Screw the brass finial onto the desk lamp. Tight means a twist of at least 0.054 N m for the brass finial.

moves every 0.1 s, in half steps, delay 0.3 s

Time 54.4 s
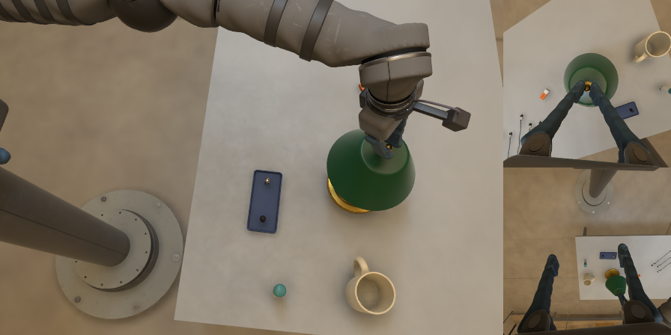C570 R434591267500600500494500600124e413555191 L562660316528596494429517431011e464598347

L502510500533614492500
L502512500521570496511
L502510500502510500500
L504510500485448504500
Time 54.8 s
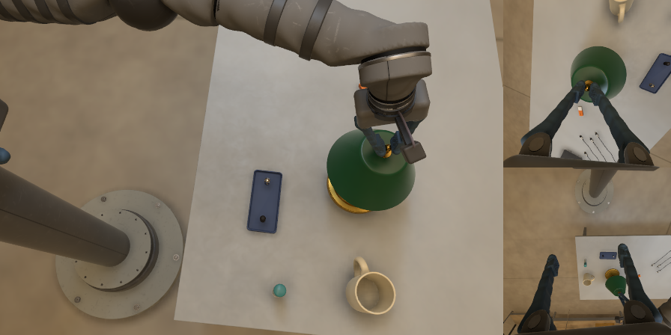C570 R434591267500600500494500600124e413555191 L562660316528596494404529507010e464598347

L504510500471402507500
L502510500465376508500
L500500498461364508500
L500498500459360509500
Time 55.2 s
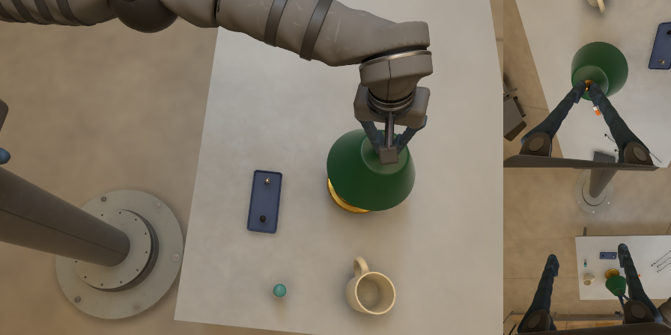C570 R434591267500600500494500600124e413555191 L562660316528596493410529532009e464599347

L500498500459360509500
L500498500459360509500
L500498500459360509500
L502500500459360509500
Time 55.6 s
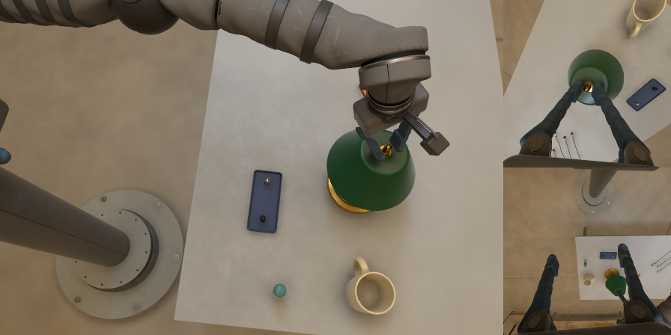C570 R434591267500600500494500600124e413555191 L562662316528596494415522453021e464599347

L500500500459360509500
L500500500459360509500
L500500500459360509500
L500500500459360509500
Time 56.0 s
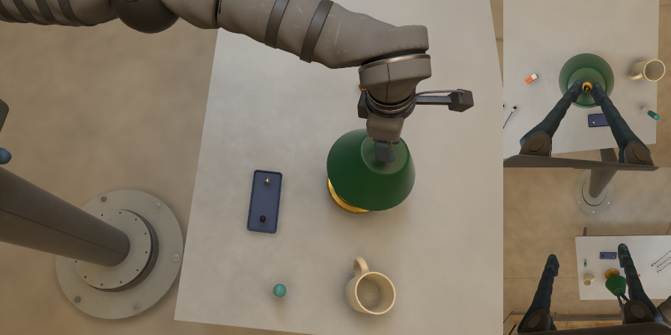C570 R434591267500600500494500600124e413555191 L562662316528596494475501403021e464599347

L500500500458360511500
L500500500458360511500
L500500500458360511500
L500500500461360510500
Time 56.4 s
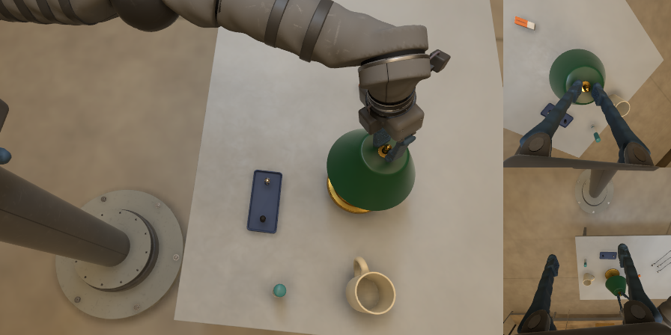C570 R434591267500600500494500600124e413555191 L562662316528596494552479417021e464599348

L498500500461360510500
L498500500459360509500e498490500
L500500500459360509500
L500500500461370510500
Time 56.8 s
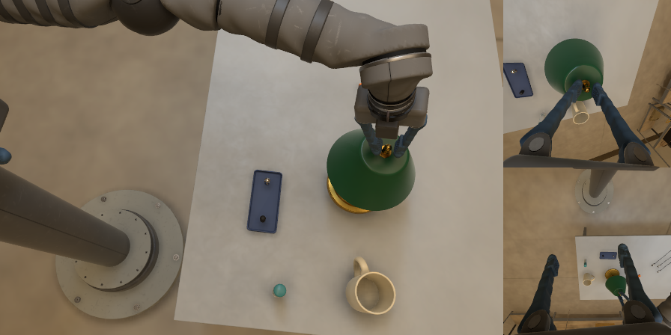C570 R434591267500600500494500600124e413555191 L562662316528596493595471486021e464600346

L500500500467388508500
L500500500475418505500
L500500500486452502500
hold
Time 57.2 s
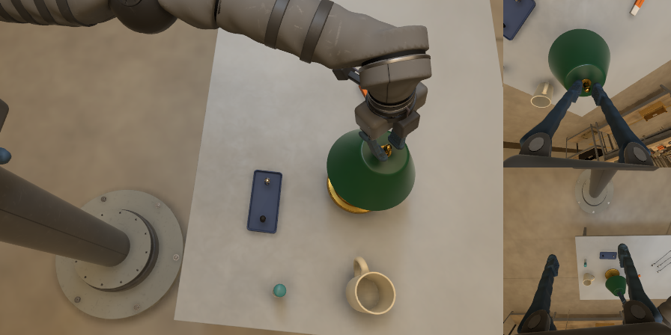C570 R434591267500600500494500600124e413555191 L562662316528596494576482563021e464599346

hold
L500500500
hold
hold
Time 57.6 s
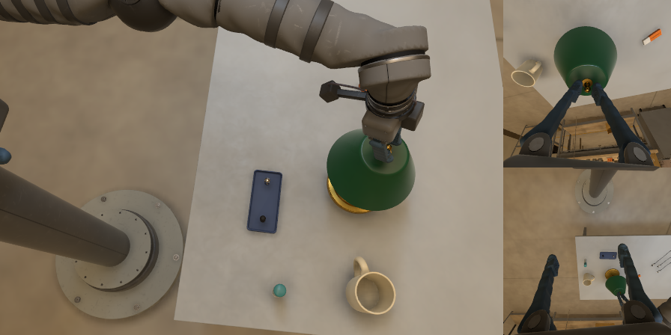C570 R434591267500600500494500600124e413555191 L562662316528596494548491587021e464598347

L500500500508526499489
L500500500516556498500
L500500500527592495500
L500500500535616492500
L500502500539630490500
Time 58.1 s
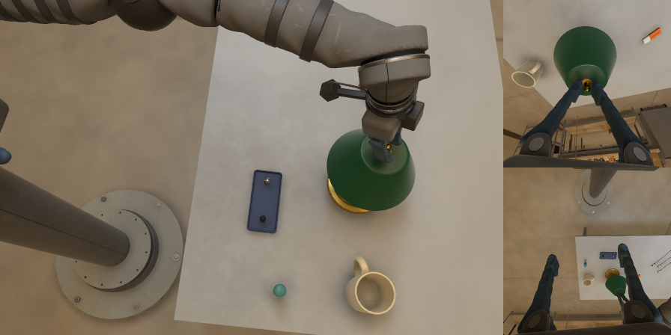C570 R434591267500600500494500600124e413555191 L562661316528596494554490584021e464598347

L500500500541636491500
L500500500541640491500
L500500500541640491496
L500500500542640489500
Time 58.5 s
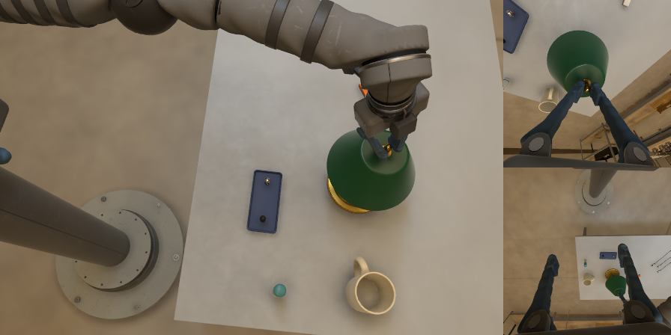C570 R434591267500600500494500600124e413555191 L562662316528596494592475531013e464599346

L500500500542640489500
L500500500539640490500
L500500500541640491500
L500500500541640491500
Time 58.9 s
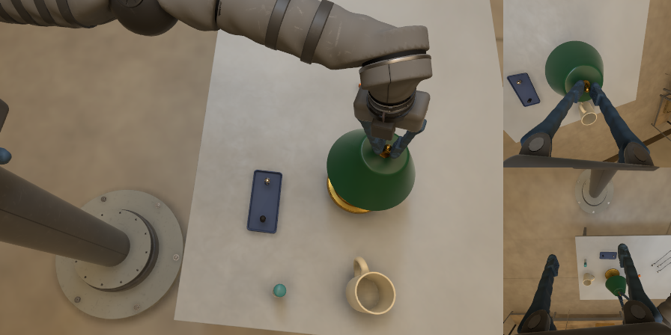C570 R434591267500600500494500600124e413555191 L562662316528596494583473451013e464599346

L500500500541640491500
L500500500541640491500
L500500500541640491500
L500500500541640491500
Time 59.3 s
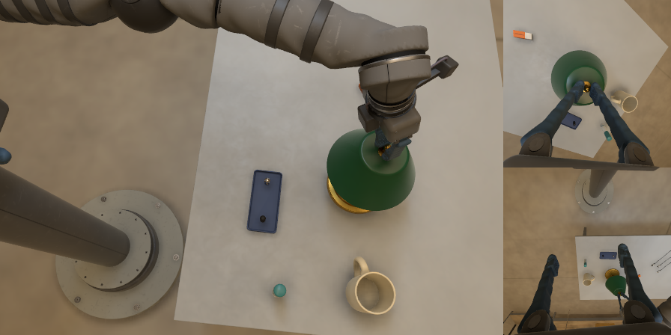C570 R434591267500600500494500600124e413555191 L562662316528596494529485406013e464599347

L500500500541640491500
L500500500541640491500
L500500500541640491500
L500500500541640491500
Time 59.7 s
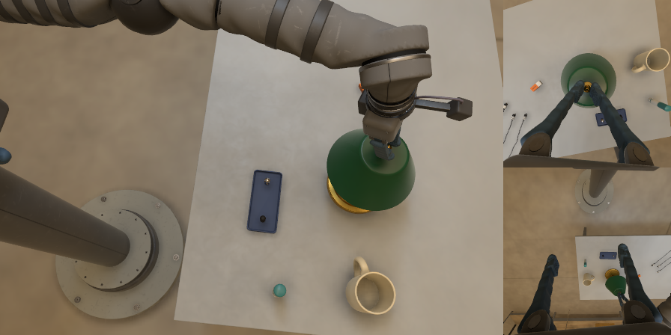C570 R434591267500600500494500600124e413555191 L562662316528596494444511418013e464599346

L500500498539638490500
L500500498535622492500
L500500498527596493510
L500500498510538497508
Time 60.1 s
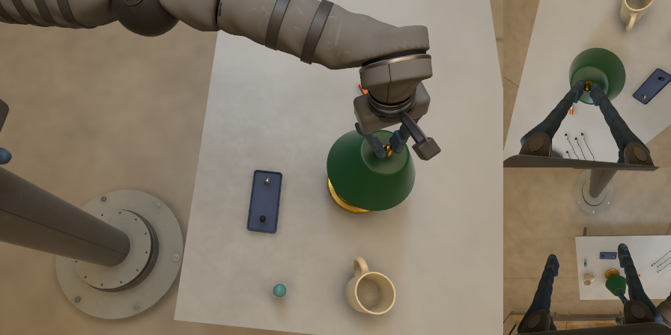C570 R434591267500600500494500600124e413555191 L562662316528596494406526477013e464600346

L500500500494480501500
L500500500477424505500
L500500500467388506500
L500500500463370508500
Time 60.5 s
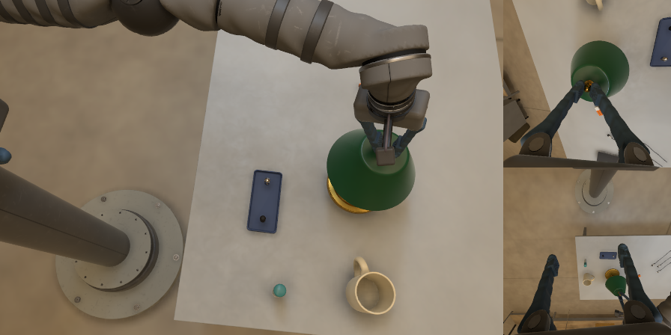C570 R434591267500600500494500600124e413555191 L562662316528596493410528534018e464600346

L500500500461362510500
L500500500459360509500
L500500500459360509500
L500500500459360509500
